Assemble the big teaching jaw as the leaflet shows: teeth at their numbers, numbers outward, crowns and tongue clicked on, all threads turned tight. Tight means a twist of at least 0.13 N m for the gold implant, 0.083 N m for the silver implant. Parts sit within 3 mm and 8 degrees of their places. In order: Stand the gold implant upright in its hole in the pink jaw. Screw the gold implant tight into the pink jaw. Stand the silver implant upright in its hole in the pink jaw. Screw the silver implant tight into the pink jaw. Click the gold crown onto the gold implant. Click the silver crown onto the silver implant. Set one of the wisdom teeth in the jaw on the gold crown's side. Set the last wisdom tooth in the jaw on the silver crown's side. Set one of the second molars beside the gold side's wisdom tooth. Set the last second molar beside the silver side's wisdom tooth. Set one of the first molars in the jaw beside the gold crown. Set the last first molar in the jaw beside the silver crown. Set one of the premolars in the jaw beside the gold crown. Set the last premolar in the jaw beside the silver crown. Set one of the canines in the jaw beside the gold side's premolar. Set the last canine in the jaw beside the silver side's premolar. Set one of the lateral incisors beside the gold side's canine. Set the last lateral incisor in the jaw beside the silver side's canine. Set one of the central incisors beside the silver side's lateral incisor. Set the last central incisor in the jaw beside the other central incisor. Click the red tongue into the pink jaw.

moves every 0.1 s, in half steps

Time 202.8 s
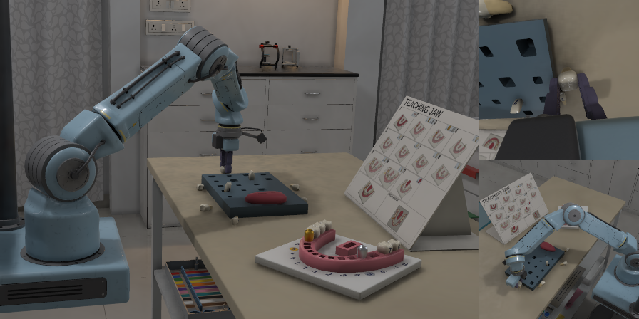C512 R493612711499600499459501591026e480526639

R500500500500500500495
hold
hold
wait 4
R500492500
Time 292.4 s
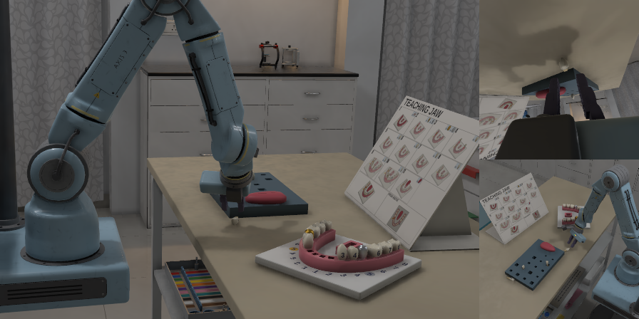C512 R503610618506585553401498513025e466492589

R503530516500502503500
R504530517
R503528516
R500522513
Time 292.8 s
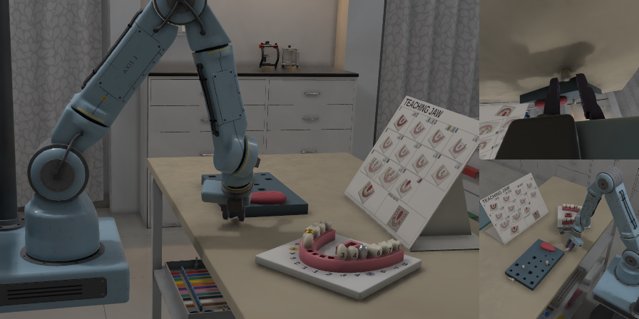C512 R503617622505585553401497514025e472496591

R501514510
R498506504
hold
hold
hold
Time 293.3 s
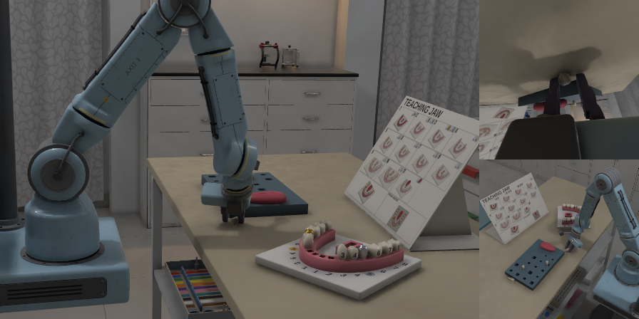C512 R503618623505585553401497514025e474498591

R500500500500500500488
hold
R498500501
hold
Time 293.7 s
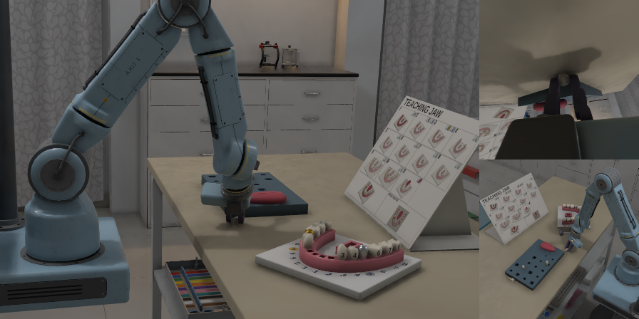C512 R503618623505585553401497514016e474498592

R499500498500500500495
hold
R500500500
hold
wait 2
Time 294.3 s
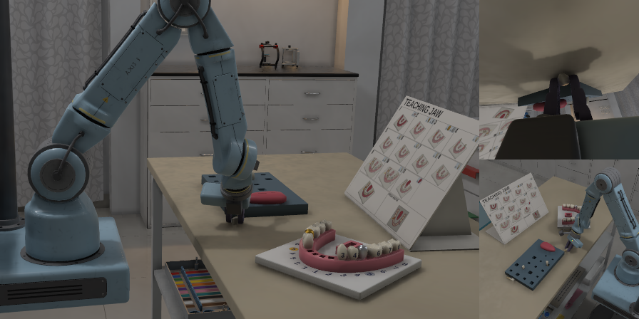C512 R503618623505585553401497514015e474498592

R500492500
R500482500
R500468500
R502454499
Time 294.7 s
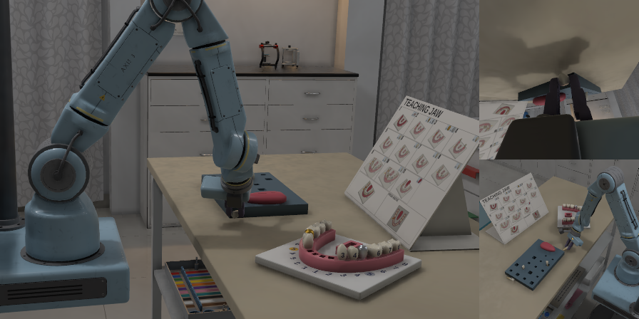C512 R503613623505585553401497514015e470495591

R503436495501504504500
R505424490502510509500
R509418482503518513500
R511420475506524519500
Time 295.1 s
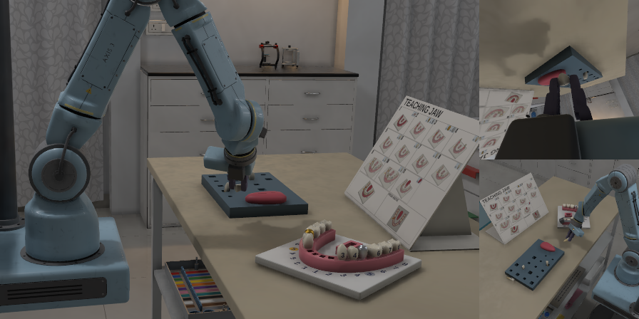C512 R504596620504584554403490524015e456488590

R516434466508532525500
R522452461507538530500
R525470455508544535500
R524488451508546538500
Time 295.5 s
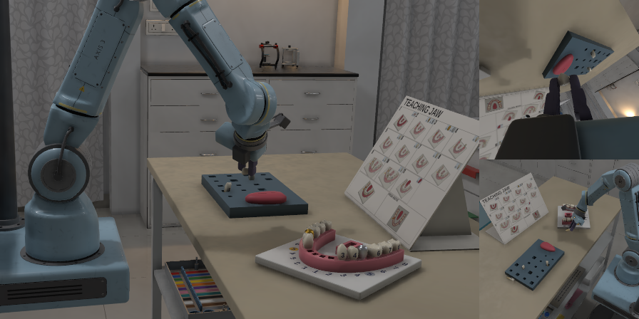C512 R509587611501582558420466549015e452486587

R524498448508548540500
R526500447508550543500
R526500447508550543500
R524500448506546542500
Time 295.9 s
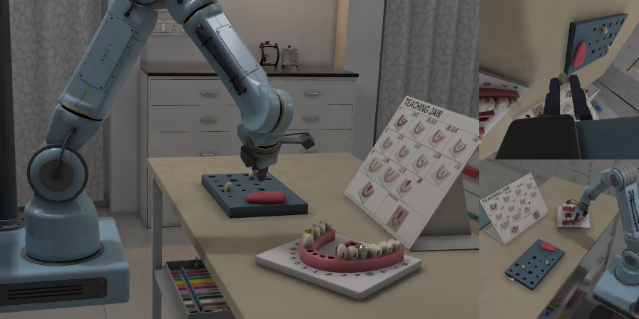C512 R514586599497578562458442570015e459489585

R525500450505546543500
R525500450506546545500
R524500448506546545500
R523500447505546546500
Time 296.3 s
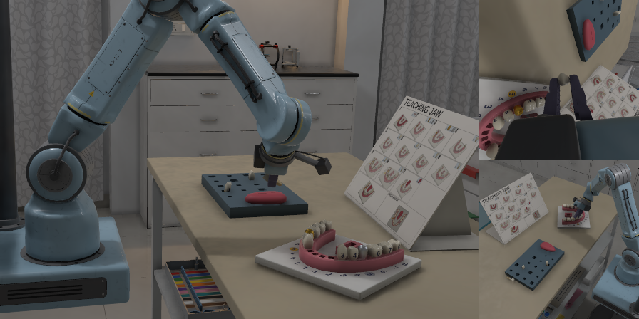C512 R520586588494574567506433574015e468493582

R524500448503544547500
R525500450503542547500
R526500447503544547500
R524500445502544548500
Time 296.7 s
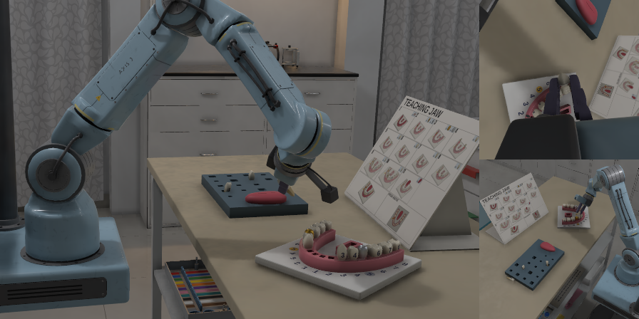C512 R526586576490570571552443564015e477500579

R523500447502542548500
R524500448500540550500
R524506451500540550500
R524512448500540550500
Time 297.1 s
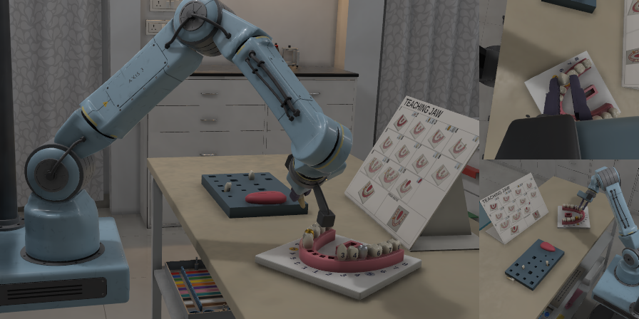C512 R531587565487566574586470541015e486508574

R522526452500536547500
R519540458501532541500
R515548469500524531500
R511548475498516523500
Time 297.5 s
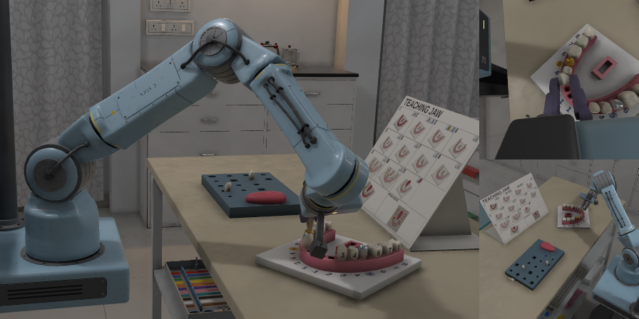C512 R535595556485562577598497522015e495519569

R505536488499508514500
R502522496500504506500e508514491
hold
R500502500
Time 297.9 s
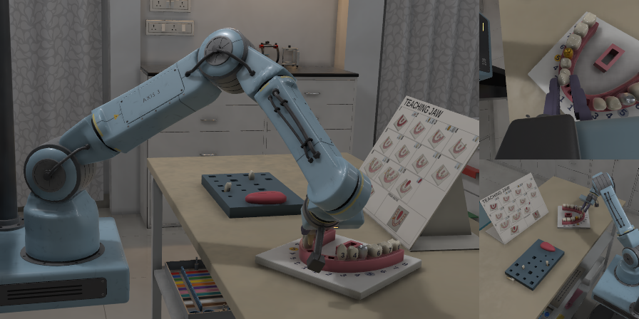C512 R536599555485562577598501519015e498524567

hold
hold
hold
R500502500502500499500
R502506499
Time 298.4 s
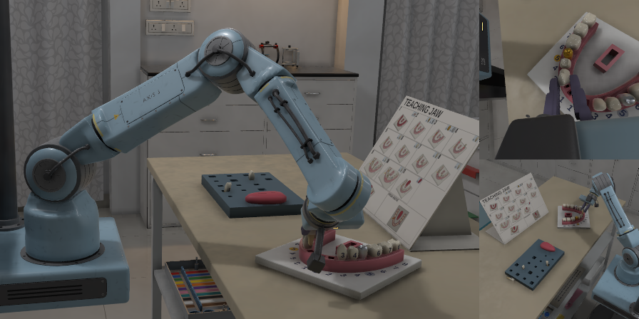C512 R536600555485561578598500519015e498524567

R500510497502500499500
R502510499502500496500
R502510499
R500510500
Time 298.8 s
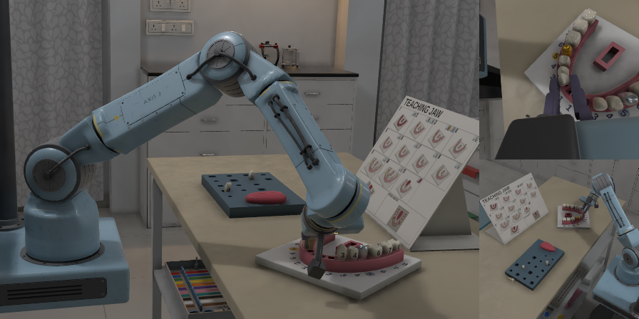C512 R536602555486561578598498519015e499525566

R500510500
R500510500
R500512500
R500512500
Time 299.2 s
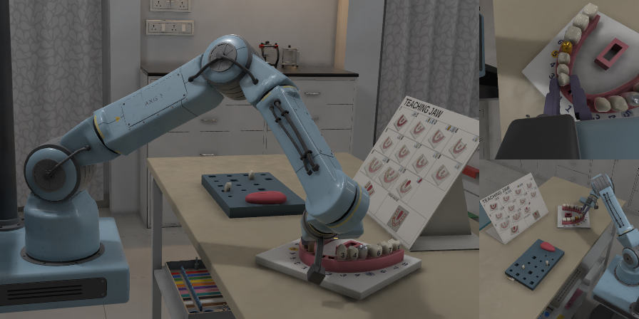C512 R536604555486561578598498519015e500526566

R500510500
R500510500
R500510500
R500510500
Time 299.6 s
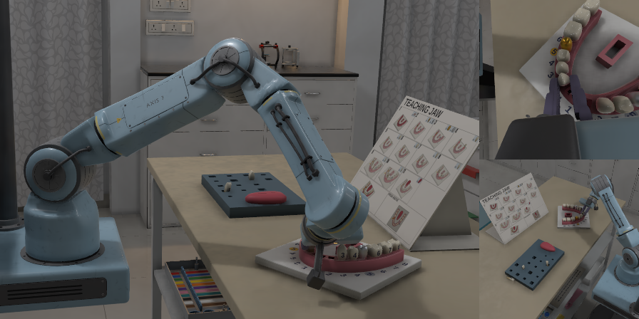C512 R536607555486561578598498519015e501528566

R500508500
hold
hold
hold
R499500498500500500510
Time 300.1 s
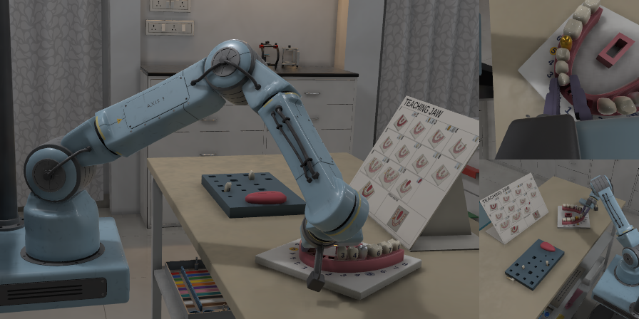C512 R536607555486561578598498519015e501528566

R497500500500500500508
R497500500
hold
hold
R502494496
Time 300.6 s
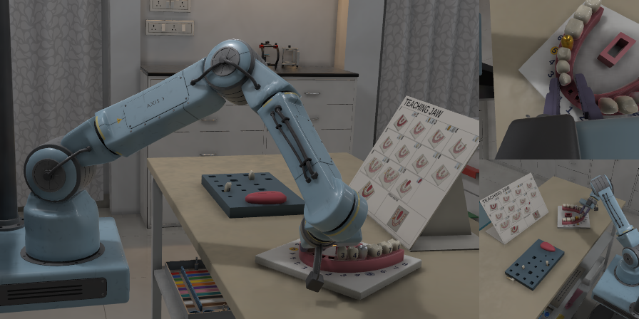C512 R535607555486561578598498519023e501528566

R501486492
R502474487
R502464487500498497500
R500456500498492488500
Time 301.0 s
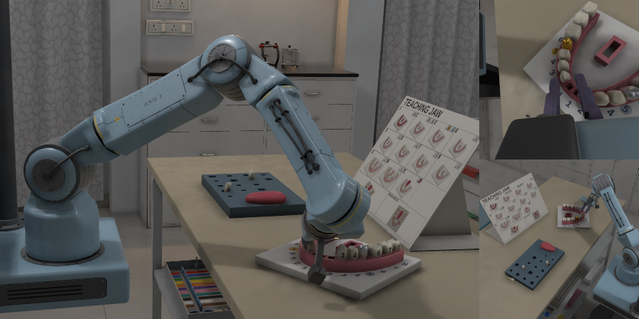C512 R536602553486561578598498520023e499526564

R499454517497486481500
R495460544495478473500
R492470565493470464500
R487482584492464460500
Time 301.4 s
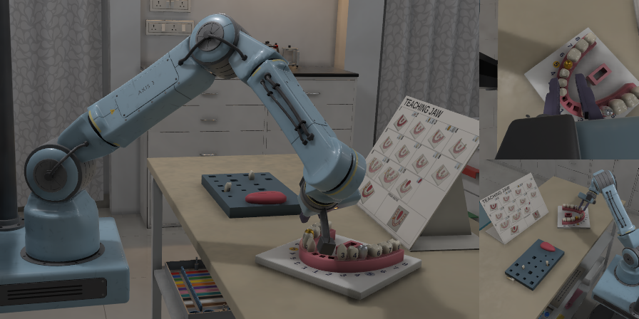C512 R535594561487566574591479535023e493516572

R485494591489458457500
R487500593489456457500
R488502594491456458500
R486502595491454458500e456462550
